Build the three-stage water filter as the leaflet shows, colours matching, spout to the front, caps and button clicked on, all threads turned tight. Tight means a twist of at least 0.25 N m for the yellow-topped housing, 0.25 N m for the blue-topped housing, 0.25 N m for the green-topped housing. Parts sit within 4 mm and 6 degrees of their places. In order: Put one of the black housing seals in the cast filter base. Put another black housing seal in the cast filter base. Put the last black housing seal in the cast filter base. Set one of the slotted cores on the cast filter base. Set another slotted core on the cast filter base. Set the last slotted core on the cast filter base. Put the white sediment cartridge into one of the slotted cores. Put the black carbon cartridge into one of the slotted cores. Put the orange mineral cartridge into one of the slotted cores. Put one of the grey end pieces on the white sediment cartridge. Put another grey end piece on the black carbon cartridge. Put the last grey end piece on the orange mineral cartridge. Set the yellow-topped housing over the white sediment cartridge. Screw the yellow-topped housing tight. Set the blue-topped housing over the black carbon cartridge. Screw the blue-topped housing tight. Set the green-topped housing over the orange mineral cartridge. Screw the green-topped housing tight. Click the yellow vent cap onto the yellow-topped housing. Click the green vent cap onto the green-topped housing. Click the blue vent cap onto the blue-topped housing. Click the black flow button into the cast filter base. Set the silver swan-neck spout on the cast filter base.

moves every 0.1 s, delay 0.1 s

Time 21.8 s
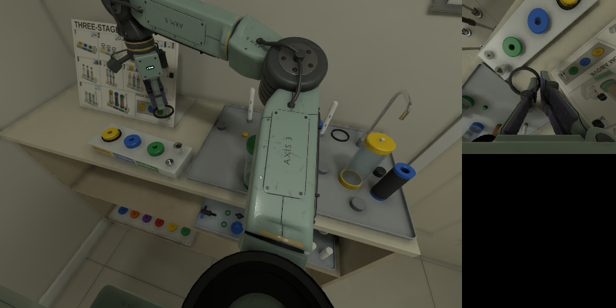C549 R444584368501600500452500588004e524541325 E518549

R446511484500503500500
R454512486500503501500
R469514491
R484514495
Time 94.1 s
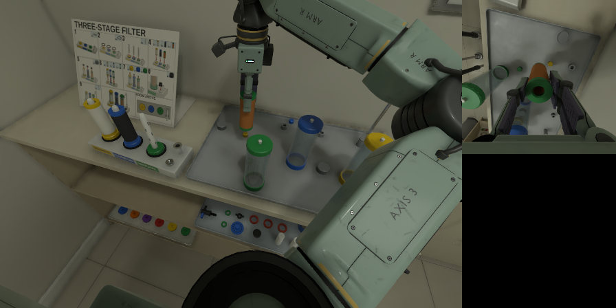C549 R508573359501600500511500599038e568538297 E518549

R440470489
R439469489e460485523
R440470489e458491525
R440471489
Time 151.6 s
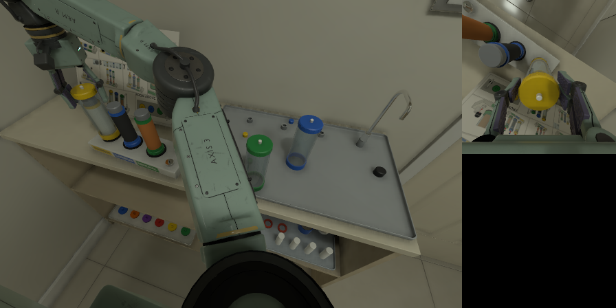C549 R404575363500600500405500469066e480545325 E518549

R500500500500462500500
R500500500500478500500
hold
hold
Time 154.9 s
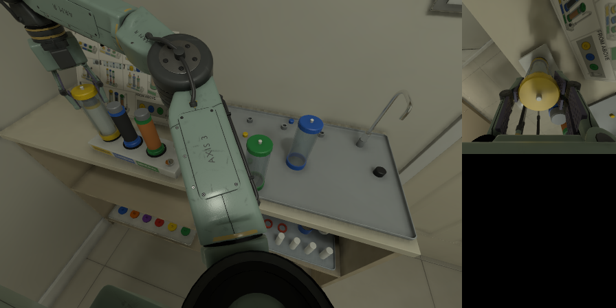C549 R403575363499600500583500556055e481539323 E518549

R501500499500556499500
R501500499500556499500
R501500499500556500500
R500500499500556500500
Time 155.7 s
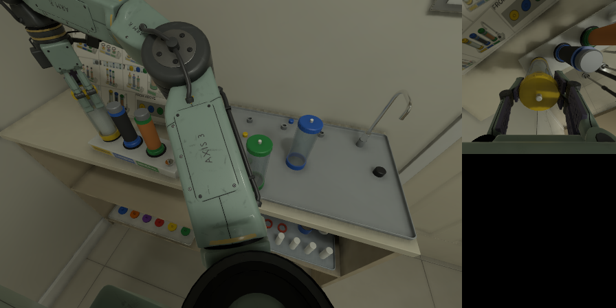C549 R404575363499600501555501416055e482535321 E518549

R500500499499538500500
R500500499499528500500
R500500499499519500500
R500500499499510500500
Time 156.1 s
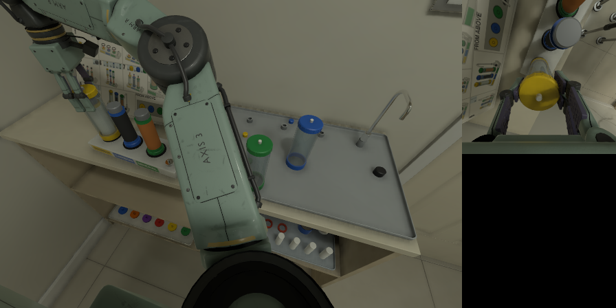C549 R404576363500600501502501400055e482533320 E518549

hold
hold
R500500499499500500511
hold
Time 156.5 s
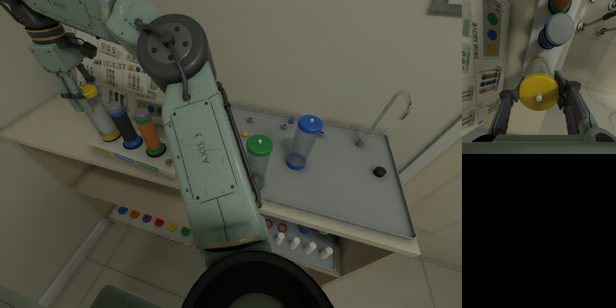C549 R404576363500600501493501400055e482533320 E518549

hold
hold
R500500501500497500500
R500500501500486500500
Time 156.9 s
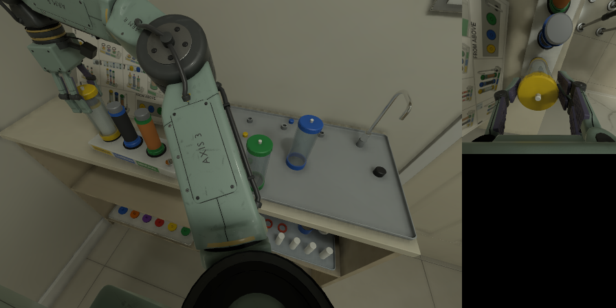C549 R404576362500600500493500400066e481533320 E518549

R500500500500473500500
R500500500500459500500
R500500500500450500500
R500500500500445500500
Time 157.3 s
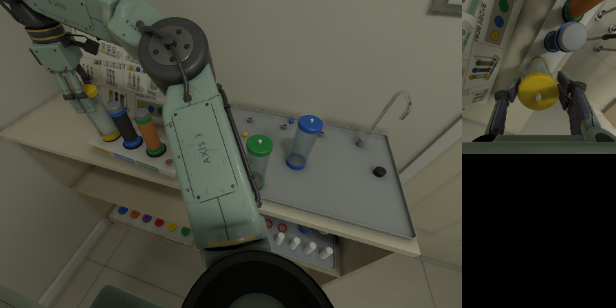C549 R404575363500600500527500404066e481534320 E518549

R500501500500443500500
R500500500500444500500
R500500500500444500500
R500500500500444500500
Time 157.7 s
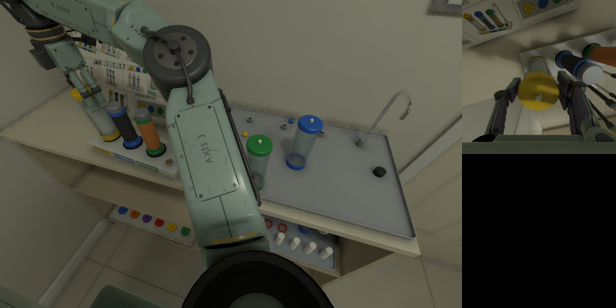C549 R404575363500600500587500451066e481537322 E518549

R500500500500444500500
R500500500500444500500
R500500500500445500500
R500501500500445500500
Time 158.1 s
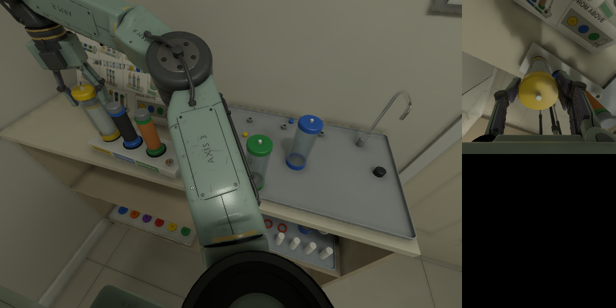C549 R404575363500600500596500528066e481539323 E518549

R500500500500444501500
R500500500500445500500
R500500500500446500500
R499500500500452500500
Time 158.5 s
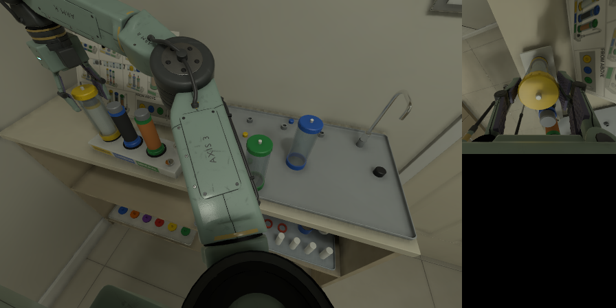C549 R404575363500600500549500587066e481541324 E518549

R500500500500462500500
R500500500500478500500
R500500500500491500500
hold
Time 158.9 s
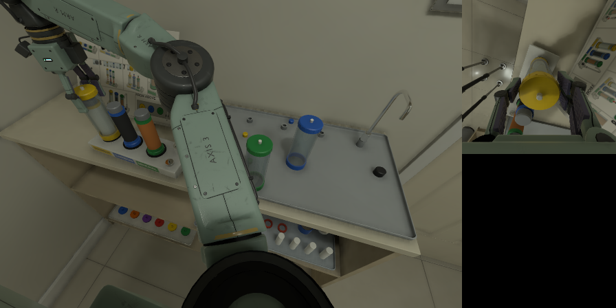C549 R404575362500600500497500600066e480542324 E518549

R500500500500500500481
hold
hold
hold
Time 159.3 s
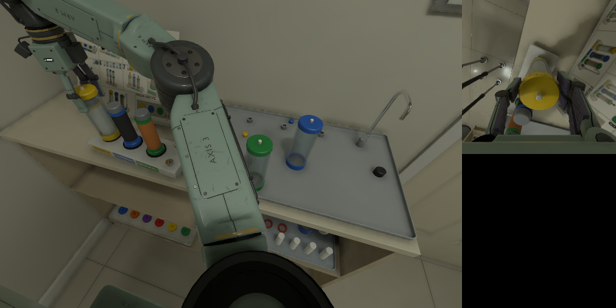C549 R404575363500600500495500600062e480542324 E518549

hold
hold
hold
hold
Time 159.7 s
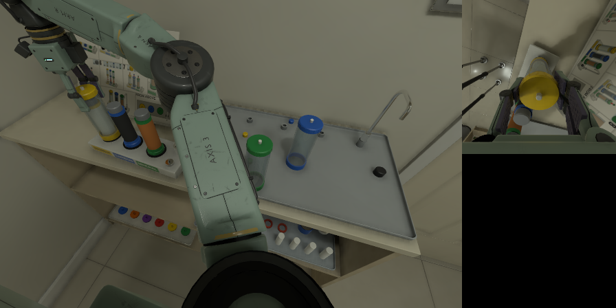C549 R404575363500600500496500600055e480542324 E518549

R500500500500512500500
R500501500500525500500
R500501500500538500500
R500501500500544500500
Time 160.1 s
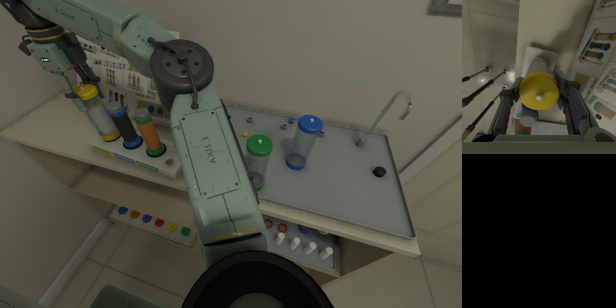C549 R404575363500600500512500599055e480542324 E518549

R500501500500549500500
R500501500500553500500
R500501500500553500500
R500501500500554500500
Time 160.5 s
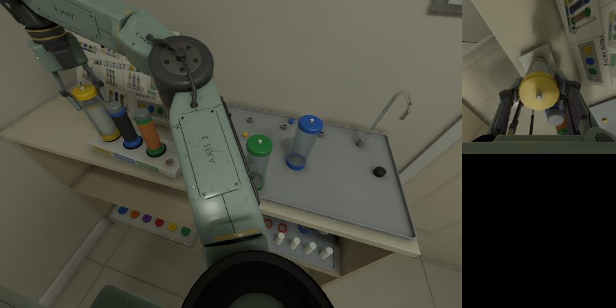C549 R404576363500600500577500563055e481540323 E518549

R500501500500554500500
R500501500500553500500
R500501500500554500500
R501501500500553500500
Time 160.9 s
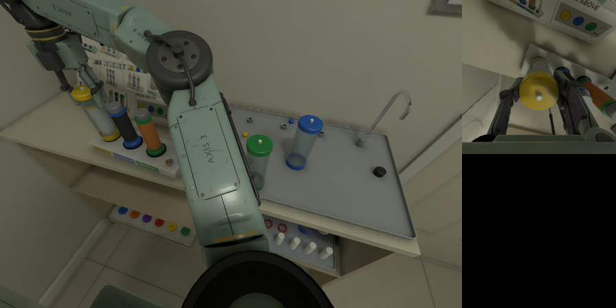C549 R404576363500600500600500492055e481538323 E518549

R501501500500553500500
R501501500500551500500
R501501500500545500500
R501501500500535500500
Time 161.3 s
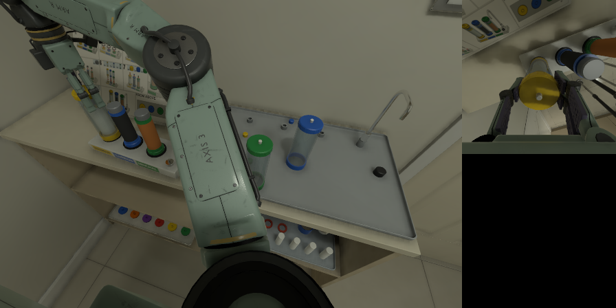C549 R404576363500600500569500428055e481536322 E518549

R501501500500526500500
R501501499500518500500
R501501499500512500500
R501501499500509500500
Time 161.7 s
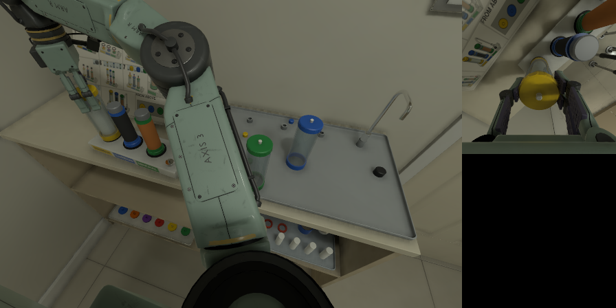C549 R404576363500600500541500409055e481535321 E518549

R501501499500508500500
R501501499500508500500
hold
hold
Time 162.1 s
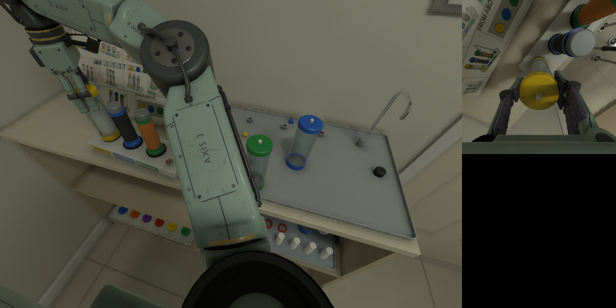C549 R403576363500600500533501406055e481535321 E518549

hold
R501501499500501499500
R501501499500499499500
hold
hold
R501500499
R501500499500499500511
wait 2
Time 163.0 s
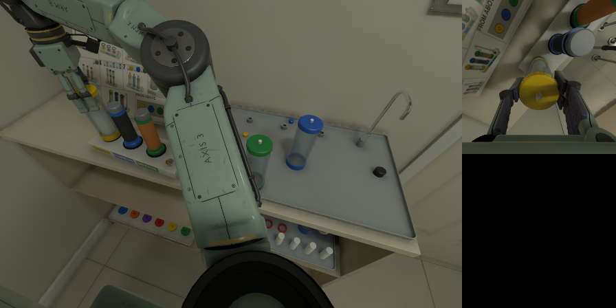C549 R404576363500600500533501406057e482535321 E518549

hold
hold
hold
R500486500
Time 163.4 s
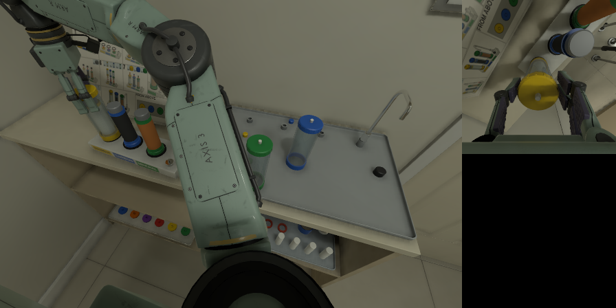C549 R404576362500600500533501406066e482535321 E518549

R501471500
R504459499500499500500
R509458498500497499500
R523467497500493499500
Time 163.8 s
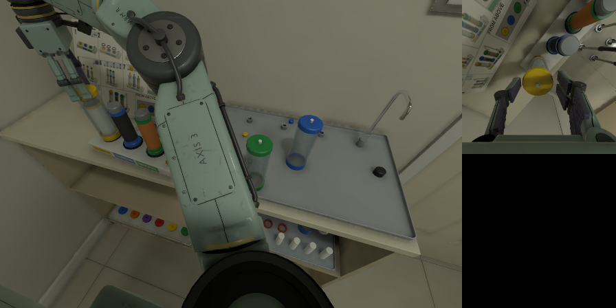C549 R405564362500600500534500406066e479532318 E518549

R538480495500489500508
R555493493500485500500e565491510
R564499490499482500500e573504513
R570503490499480500500e577509510
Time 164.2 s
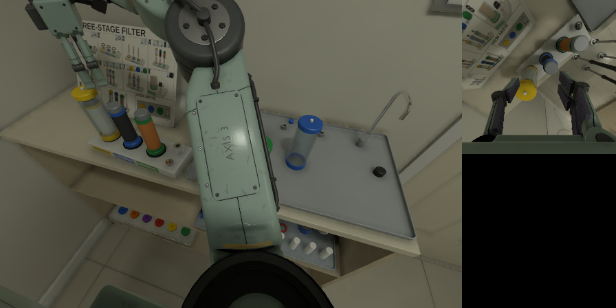C549 R421556360500600501550501413074e492526318 E518549

R572503490499480500500e574508501
R572503489499480499500e570506494
R571504488499480499500e567509489
R570504489499480499500e563512486
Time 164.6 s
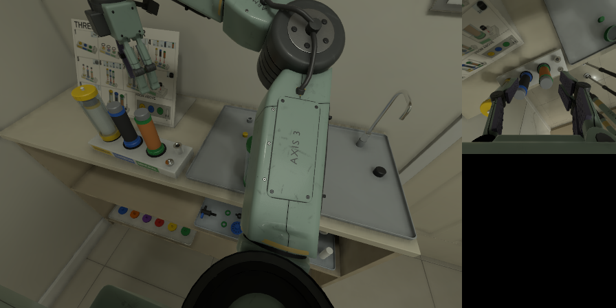C549 R450557356500600501572501430074e523529319 E518549

R570504490499480500500e560511480
R570504489499480500500e556510476
R571504489499479499500e554516475
R571504489499479499500e550517473
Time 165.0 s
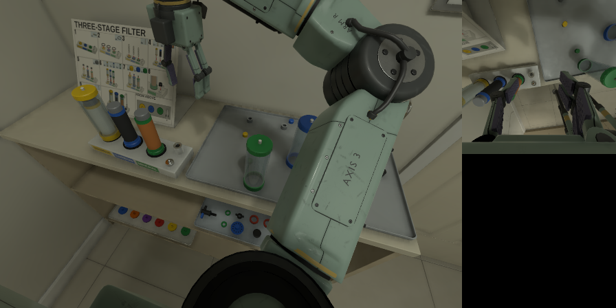C549 R478559352499600501588501453074e548533312 E518549

R570504489499480499500e547509464
R570504489499480499500e544504457
R570503488499480499500e540500451
R571504489499480500500e535498448
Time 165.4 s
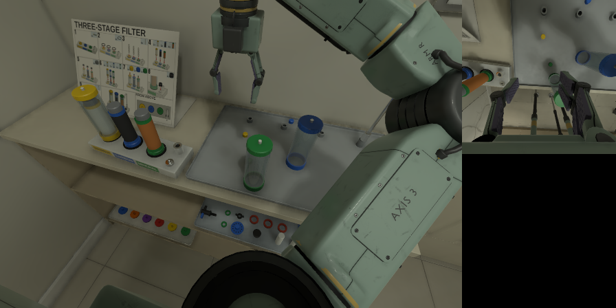C549 R507560347499600501598501480074e568538298 E518549

R569504489499480500500e529500452
R569504489500480499500e525502453
R563505490500482499500e519501458
R552509492500485499500e513500464
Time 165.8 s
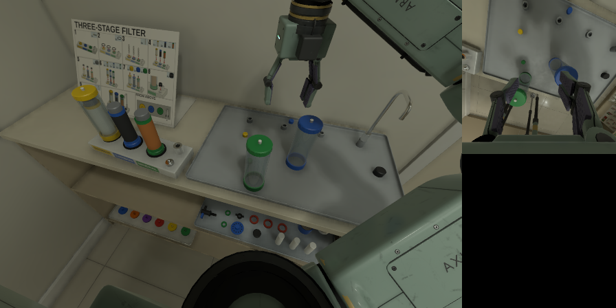C549 R534562343499600500600501508074e581539278 E518549

R539513494500489499500e511506476
R522518497500493499500e508510488
R510521499e507512494
R503515500
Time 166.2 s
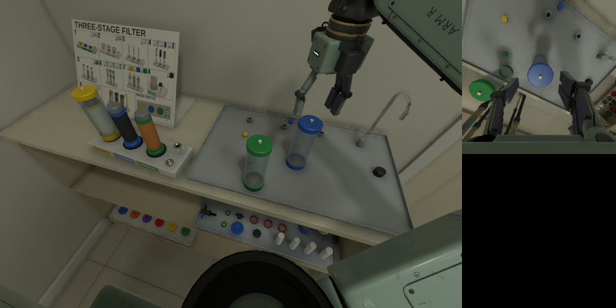C549 R548568341500600500598500522074e586541267 E518549

hold
hold
hold
R500510500e500497495
R500520500e500495491
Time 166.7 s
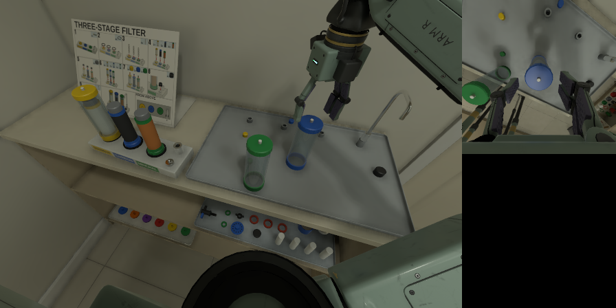C549 R549570341500600500598500522074e587543266 E518549

R500526500e502500492
R499526500
R500521500
R500516500
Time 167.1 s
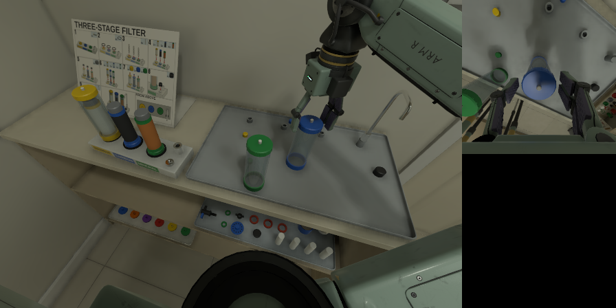C549 R549579341500600500598500522074e587543263 E518549

R500509500
hold
hold
R500499500500500500473
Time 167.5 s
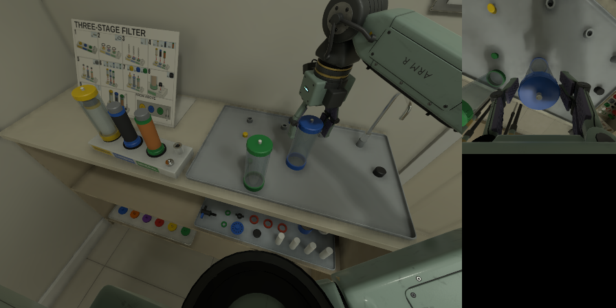C549 R549584341500600500598500522074e588545263 E518549

hold
hold
hold
hold
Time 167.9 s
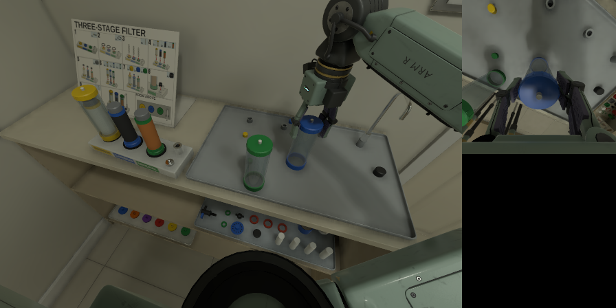C549 R549584341500600500598500522059e588545263 E518549

hold
hold
hold
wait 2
R498490500500498500500
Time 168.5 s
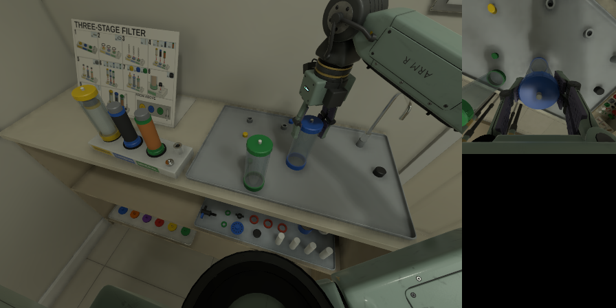C549 R549584341500600500598500522055e588545263 E518549

R494480501500495500500
R484474502500488500500
R473475503500479500500
R459474505500467500500
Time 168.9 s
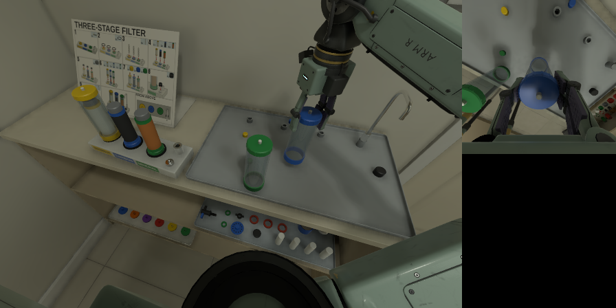C549 R545576342500600500594500533055e587543265 E518549

R448473506500459500500
R442473507500455500500
R441473507500454500500
R441473507500454500500
